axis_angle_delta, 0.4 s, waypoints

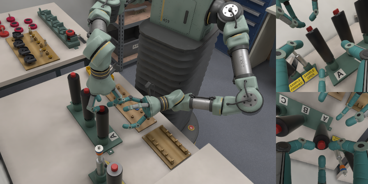R 626 22 234, 0 0 -100, 41 91 0, 34, tips 0 -26 133, 21 12 132, -21 12 132. L 545 61 154, 83 -56 0, -56 -83 0, 99, tips 0 58 147, 49 -28 147, -50 -29 147. Base. Camera 1047 434 871, -61 -39 -69, -59 81 7

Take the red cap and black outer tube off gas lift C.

right position: -3.7 -12.4 2.6; rotation: 0.96 0.04 -0.28 0.1; gripper: 3.4; thumb: 0.0 0.0 0.0; index: 0.0 0.0 0.0; middle: -0.1 0.0 0.0
left position: -4.1 -14.4 0.1; rotation: 0.79 -0.41 0.45 0.1; thumb: 0.0 -0.1 -0.1; index: 0.1 0.0 0.1; middle: 0.0 0.0 0.0
base: 0.0 0.0 0.0
